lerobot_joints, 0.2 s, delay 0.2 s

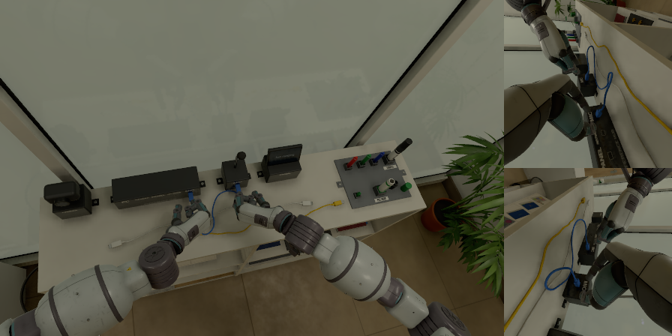R joints 38 35 -56 118 26 -39 -46, 601 60 85, 81 13 -58, -12 99 5, 13, tips 22 34 153, 23 82 155, 9 53 85. L joints 22 65 -46 132 -6 -43 1, 551 249 86, 74 34 -58, -43 90 -1, 13, tips 22 -35 153, 24 -82 155, 9 -54 84. Torso joints 554. Camera 234 162 1054, 43 -10 -90, 3 -99 13
{"right_j1.pos": 37.9, "right_j2.pos": 34.5, "right_j3.pos": -56.0, "right_j4.pos": 117.8, "right_j5.pos": 25.7, "right_j6.pos": -38.9, "right_j7.pos": -45.7, "right_grip.pos": 11, "right_thumb_x.pos": 21.6, "right_thumb_y.pos": 33.8, "right_thumb_z.pos": 152.9, "right_index_x.pos": 23.1, "right_index_y.pos": 82.0, "right_index_z.pos": 154.8, "right_middle_x.pos": 9.0, "right_middle_y.pos": 53.3, "right_middle_z.pos": 85.0, "left_j1.pos": 21.5, "left_j2.pos": 64.8, "left_j3.pos": -46.2, "left_j4.pos": 131.5, "left_j5.pos": -6.1, "left_j6.pos": -42.7, "left_j7.pos": 1.2, "left_grip.pos": 11, "left_thumb_x.pos": 21.7, "left_thumb_y.pos": -34.6, "left_thumb_z.pos": 152.9, "left_index_x.pos": 23.5, "left_index_y.pos": -82.5, "left_index_z.pos": 154.9, "left_middle_x.pos": 8.7, "left_middle_y.pos": -54.5, "left_middle_z.pos": 84.4, "t1.pos": 554.4}

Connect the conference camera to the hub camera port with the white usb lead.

{"right_j1.pos": 26.4, "right_j2.pos": 29.2, "right_j3.pos": -46.3, "right_j4.pos": 122.6, "right_j5.pos": 3.6, "right_j6.pos": -50.9, "right_j7.pos": -34.3, "right_grip.pos": 12, "right_thumb_x.pos": 21.5, "right_thumb_y.pos": 33.6, "right_thumb_z.pos": 152.9, "right_index_x.pos": 23.0, "right_index_y.pos": 81.8, "right_index_z.pos": 154.9, "right_middle_x.pos": 9.0, "right_middle_y.pos": 53.9, "right_middle_z.pos": 91.3, "left_j1.pos": 15.3, "left_j2.pos": 60.3, "left_j3.pos": -41.9, "left_j4.pos": 135.0, "left_j5.pos": -15.7, "left_j6.pos": -62.0, "left_j7.pos": 8.5, "left_grip.pos": 12, "left_thumb_x.pos": 21.6, "left_thumb_y.pos": -33.8, "left_thumb_z.pos": 152.9, "left_index_x.pos": 22.8, "left_index_y.pos": -82.0, "left_index_z.pos": 155.0, "left_middle_x.pos": 8.7, "left_middle_y.pos": -54.3, "left_middle_z.pos": 91.5, "t1.pos": 554.8}
